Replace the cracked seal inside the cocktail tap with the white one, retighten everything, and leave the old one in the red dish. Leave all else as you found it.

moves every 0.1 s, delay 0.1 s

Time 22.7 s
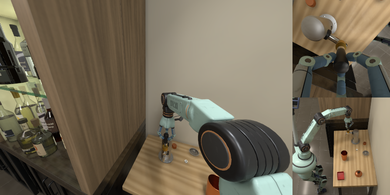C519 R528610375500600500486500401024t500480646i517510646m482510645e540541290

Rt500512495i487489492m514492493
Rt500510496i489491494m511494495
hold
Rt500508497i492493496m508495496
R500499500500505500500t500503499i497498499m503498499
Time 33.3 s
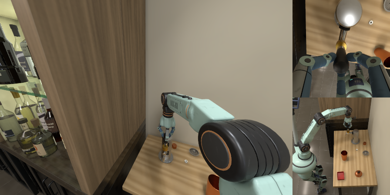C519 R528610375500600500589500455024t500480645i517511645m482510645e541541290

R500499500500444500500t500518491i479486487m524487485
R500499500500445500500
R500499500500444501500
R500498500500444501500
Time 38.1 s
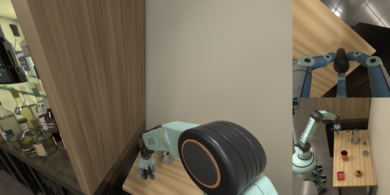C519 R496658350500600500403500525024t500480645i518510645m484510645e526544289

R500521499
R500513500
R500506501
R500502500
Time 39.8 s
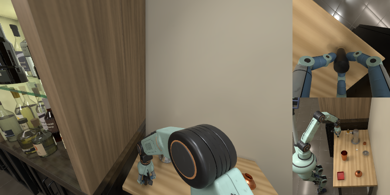C519 R496667351500600500403500525024t500480645i518510645m484510645e524547292

Rt500499500i500500501m500500501
Rt500498500i502501500m498501500
Rt500497500i503502500m497502500
hold
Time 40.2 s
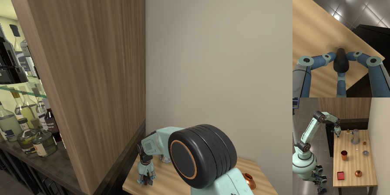C519 R496667351500600500403500526028t500477645i519511646m482511645e524547292

hold
Ri502501500m498501500
Rt500498501i502501501m497501501
R500495500500503500500t500493501i506504501m493504501
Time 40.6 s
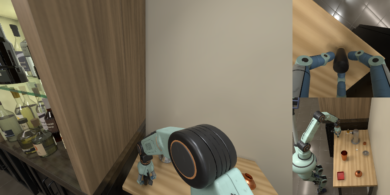C519 R496667351500600500403500525033t500476645i522512646m479512645e524547292

R500487500500509500500t500493501
R500478500500516500500m495503501
R500472500500521500500
R501471501502529502500t500499500
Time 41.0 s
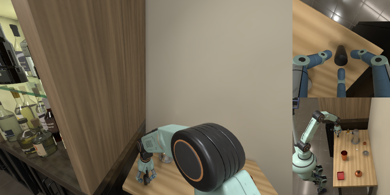C519 R496659350500600500411500546046t500469646i527516646m473516646e526543289

R501474501506536504500t500498500i501501500m498501500
R503474501510540507500
R505473501513540511500i501501500
R507471504514540514500
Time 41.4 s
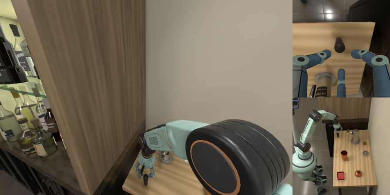C519 R497647352493598516451482585049t500467646i528516647m472517646e532534278

R509470506512540515500
R511472508508539515500
R513473510505538516500
R514474511502538516500
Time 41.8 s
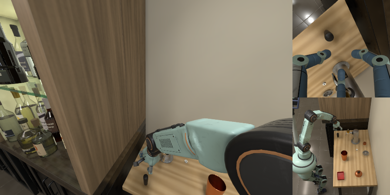C519 R501634355486592536512465593050t500467646i528517647m471517646e538527267

R515474512500538516500
R516475514498538516500
R518478515497537515500
R518480515497537515500
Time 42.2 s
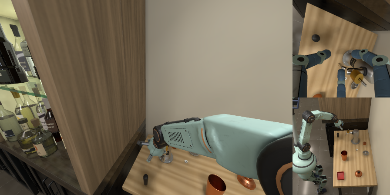C519 R508623361487590542567477570050t500467646i528517647m471517646e541525263

R520480516497537515500
R521482517494538514500
R522485517490538512500
R522488518486538510500
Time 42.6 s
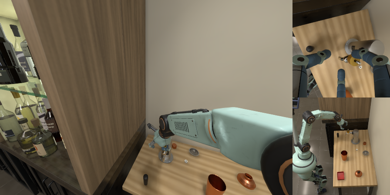C519 R518615368491591540597500522050t500467646i528517647m471517646e542526265

R521492517483538508500
R518497516480539506500
R515501514478541504500
R511507510481541502500
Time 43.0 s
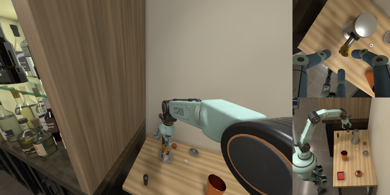C519 R526613374498599515593508463050t500467646i528517647m471517646e541535281

R507513506485541500500
R504521503491536500500
R501530501497530500500
R500532499500523500500
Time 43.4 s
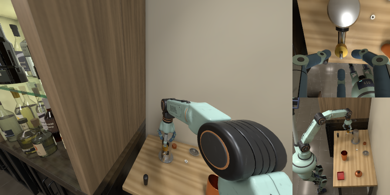C519 R528622375500600500559500420050t500467646i528517647m471517646e540543291

R500529499500517500500i499499500m501499500
R500520500500511500500t500504500i496497500m504498500
hold
R500501500t500504500i496497500m504498500
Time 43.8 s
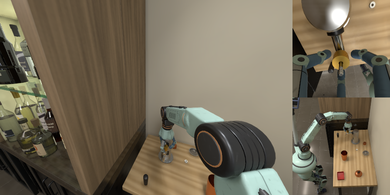C519 R528631375500600500544500410044t500470646i526515647m474515646e540544293

Rt500504500i496497500m504497500
Rt500504500i496498500m504497500
Rt500504500i496498500m504497500
Rt500504500i496498500m504498500
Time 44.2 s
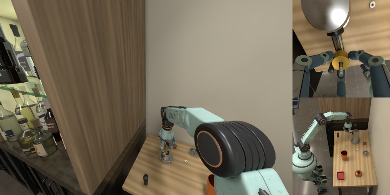C519 R528631375500600500545500410034t500474646i521512647m478512646e540544293

Rt500504500i496498500m504498500
Rt500501500i498499500m501499500
Rt500512495i484491492m516491492
Rt500522489i472484482m528484482
Rt500528484i465480473m535480474
Ri466481474
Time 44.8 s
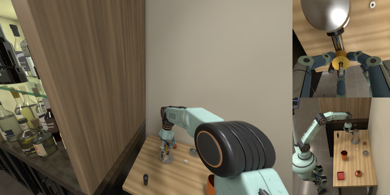C519 R528631375500600500545500411028t500478645i518511646m481511646e540544293

Ri467481475
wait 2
R500499499500498500500
R500499499500494500500
R500499500500488500500
R500499500500480500500
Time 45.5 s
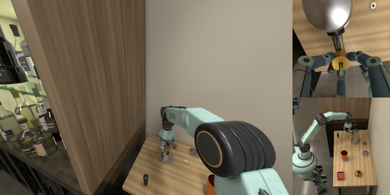C519 R528631375500600500550500414028t500478645i518511646m481511646e540544293

R500499499500466500500
R500499499500453500500
R500499499500448500500
R500499499500447501500
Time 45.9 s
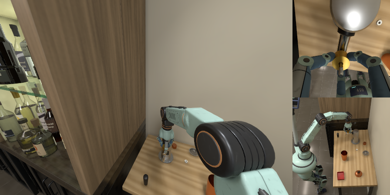C519 R528631375500600500589500454028t500478645i518511646m481511646e540544293

R500499499500446501500
R500499499500445500500
R500499499500446500500
R500499499500446501500
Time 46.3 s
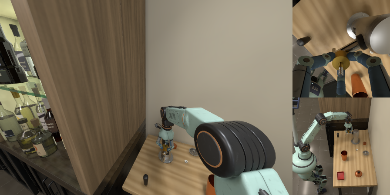C519 R528631375501600500595499532028t500478645i518511646m481511646e540544293

R500499499500445501500
R500499499500445500500
R500499500499446500500
R501499500499446500500
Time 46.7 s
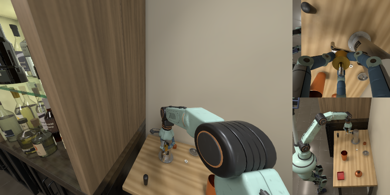C519 R528631375500600500541499591028t500478645i518511646m481511646e540544293

R501499500500445500500
R501499499500446501500
R501499500500446501500
R500499500500447500500
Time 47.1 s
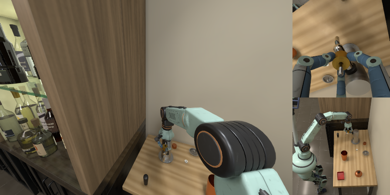C519 R528631375500600500462500592028t500478645i518511646m481511646e540544293

R500499500500445500500
R500499500500445500500
R501499500500445500500
R501499500500445500500
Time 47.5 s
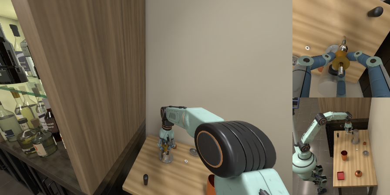C519 R528631375500600500406500535028t500478645i518511646m481511646e540544293

R500499500500446500500
R500499500500445500500
R500499500500445500500
R500499500500445500500
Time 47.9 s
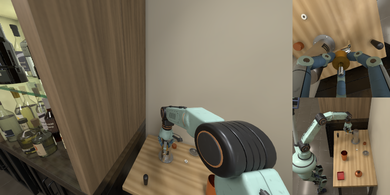C519 R528631375500600500410500456028t500478645i518511646m481511646e540544293

R500499500500445500500i467480475
R500499500500448500500
R500499500500455500500
R500499500500463500500
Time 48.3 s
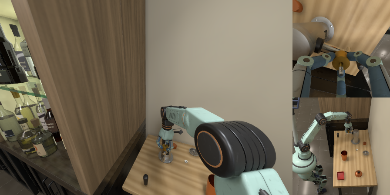C519 R528631375500600500468500405028t500478645i518511646m481511646e540544293

R500499500500479500500
hold
R500499500500499500500
hold
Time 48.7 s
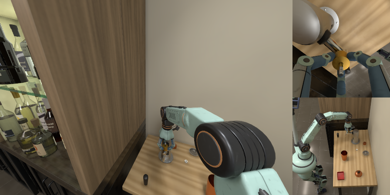C519 R528631375500600500494500400028t500478645i518511646m481511646e540544293

hold
R500499500500506500500t500520490i474484483m527485483
R500499500500514500500t500507497i490494496m510495496
R500499500500530500500t500499500i500501500m499500500
